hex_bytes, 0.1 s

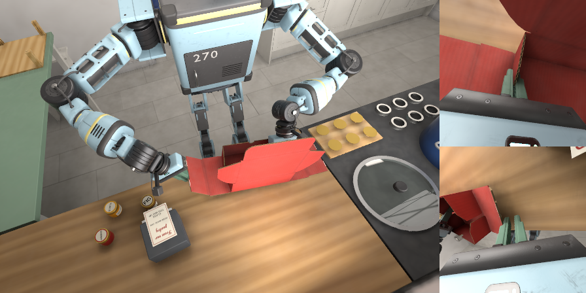R -160 717 360, 45 89 10, -87 46 -19, 10. L 197 765 420, 4 81 -58, -97 -11 -22, 2. Base. Camera 1629, -5 83 56, 100 6 0

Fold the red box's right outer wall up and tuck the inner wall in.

8006F07C3800800800E887FB80680486A805845FFF800800800
